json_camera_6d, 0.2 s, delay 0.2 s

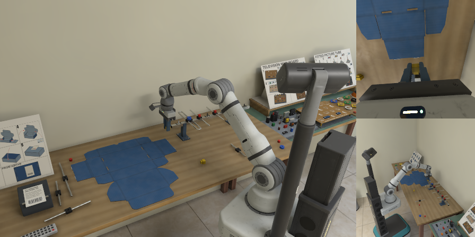R -62 52 1738, -2 87 49, -48 -44 76, 19. Base. Camera 1003, 2 -87 -49
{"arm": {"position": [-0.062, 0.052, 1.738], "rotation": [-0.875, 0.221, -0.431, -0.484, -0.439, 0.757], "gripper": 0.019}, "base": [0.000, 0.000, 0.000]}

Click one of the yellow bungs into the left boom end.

{"arm": {"position": [-0.060, 0.050, 1.741], "rotation": [-0.875, 0.221, -0.431, -0.484, -0.439, 0.757], "gripper": 0.009}, "base": [0.000, 0.000, 0.000]}
